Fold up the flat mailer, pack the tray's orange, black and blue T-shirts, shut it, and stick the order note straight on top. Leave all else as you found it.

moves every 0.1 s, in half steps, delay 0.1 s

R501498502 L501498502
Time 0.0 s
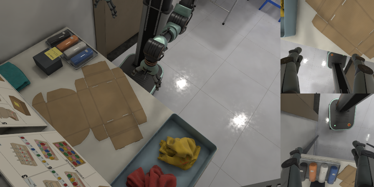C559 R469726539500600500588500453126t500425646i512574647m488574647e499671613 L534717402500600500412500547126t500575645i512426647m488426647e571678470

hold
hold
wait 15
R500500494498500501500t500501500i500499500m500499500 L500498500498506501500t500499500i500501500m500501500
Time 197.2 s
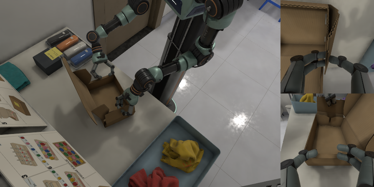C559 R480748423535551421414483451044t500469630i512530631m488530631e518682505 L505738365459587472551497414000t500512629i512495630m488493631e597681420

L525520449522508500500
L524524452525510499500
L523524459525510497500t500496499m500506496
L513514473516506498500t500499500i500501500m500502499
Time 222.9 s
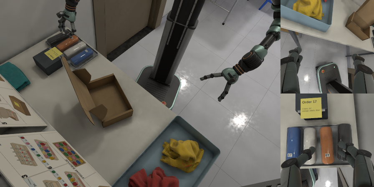C559 R413741497475592470424500565058t500461646i512536647m488536647e466636562 L626724401440575471427463558126t500575646i512426647m488426646e706648475

R501500502t500502500
R497516497
R495534493
R496544489
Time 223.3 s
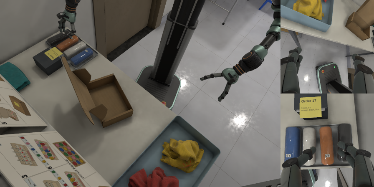C559 R412745497475592470424500565055t500463646i512535647m488535647e469642561 L626724401440575471427463557126t500575646i512426647m488426646e706648475

R498544488
R499538492
R499532498503500501500
R500526500
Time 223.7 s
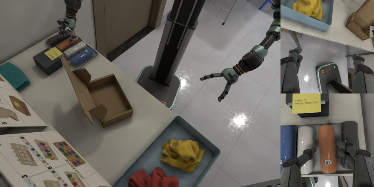C559 R412753495475592470424500564055t500463646i512535647m488535647e474652557 L626724401440575471427463557126t500575646i512426647m488426646e706648475

R500526500500500500500
R497526499
R500524500
R500516500
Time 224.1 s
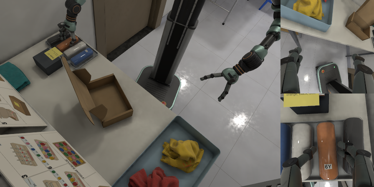C559 R411758495475592470423500564055t500463646i512535647m488535647e476657553 L626724401440575471427463557126t500575646i512426647m488426646e706648475

hold
hold
Rt500505500i500495500m500496500
Rt500512500i500488500m500488500
Rt500509500i500492500m500492500
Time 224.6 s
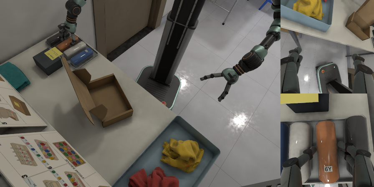C559 R411760495475592470424500564052t500465646i512533647m488534647e477659551 L626724401440575471427463557126t500575646i512426647m488426646e706648475

Rt500504499i500498499m500497499
Rt500509497i500496498m500494498
Rt500513496i500492497m500491497
hold
Rt500514497i500489498m500488498
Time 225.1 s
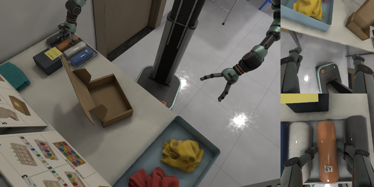C559 R411760495475592470423500564046t500468645i512531646m488532647e477659551 L626724401440575471427463557126t500575646i512426647m488426646e706648475

R503496501t500513497m500488498
R503484501
R503474501
R501466502
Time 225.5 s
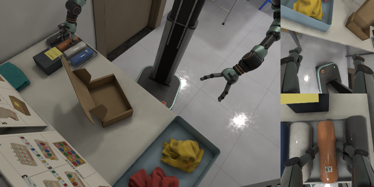C559 R411758494475592470424500564042t500470645i512528646m488529646e476657553 L626724401440575471427463557126t500575646i512426647m488426646e706648475

R501464502
R498454501
R501446502t500513497i500490498m500489498
R501442502
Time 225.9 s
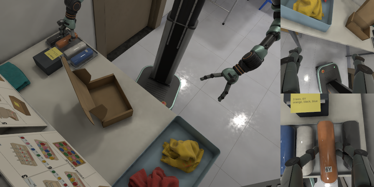C559 R411750495475592470424500564040t500471645i512528646m488529646e472649558 L626724401440575471427463558126t500575646i512426647m488426646e706648475

R503444501
R502464499
R502486499
hold
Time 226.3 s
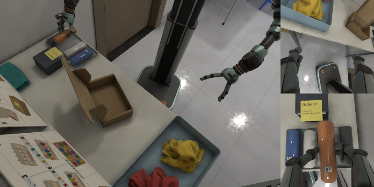C559 R411741495475592470423499564039t500472645i512527646m488528646e467640560 L626724401440575471427463558126t500575646i512426647m488426646e706648475

hold
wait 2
R503496501
hold
hold
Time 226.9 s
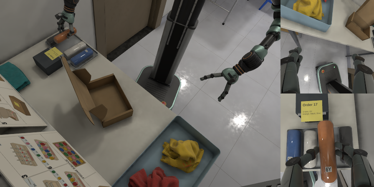C559 R411741495475592470424500564038t500472645i512527646m488528646e467639560 L626724401440575471427463557126t500575646i512426647m488426646e706648475

R503498501
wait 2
R531482481497504497500
R561468459494510496500
R582474440494512496500
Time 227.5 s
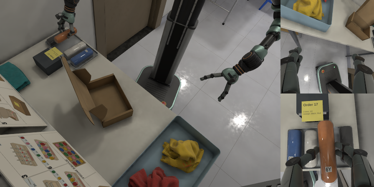C559 R413740493475592470424501565038t500472645i512527646m488528646e466638561 L626724401440575471427463557126t500575646i512426647m488426646e706648475

R587490432493512494500
R590496427493512494500
R587496426493510494500
R585498426492510495500
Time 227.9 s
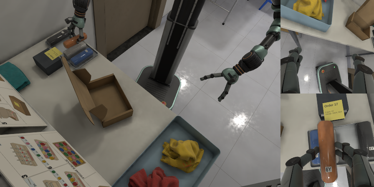C559 R434737478476592468431507572038t500472645i512527646m488528646e473647561 L626724401440575471427463557126t500575646i512426647m488426646e706648475

R588498427492512495500
R590498427493512494500
R590498427493510494500
R590498427493510494500
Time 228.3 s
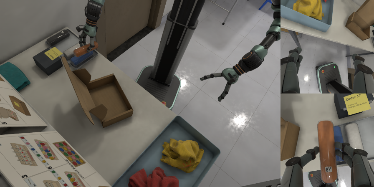C559 R452737462477591465438514577038t500472645i512527646m488528646e489666555 L626724401440575471427463557126t500575646i512426647m488426646e706648475

R589498425492512495500
R583498421492510495500
R579500416489506494500
R565500413486498491500
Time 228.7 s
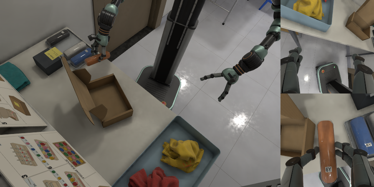C559 R470737446478590462444521580038t500472645i512527646m488528646e510680542 L626724401440575471427463557126t500575646i512426647m488426646e706648475

R556502407481492490500
R550502401479490489500
R545504401480490488500
R540502399486494492500
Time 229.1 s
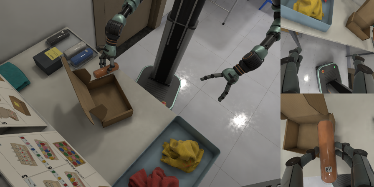C559 R482738425486585450442535574038t500472645i512527646m488528646e520684527 L626724401440575471427463557126t500575646i512426647m488426646e706648475

R536502394492496497500
R531502392
R528504389
R526504389
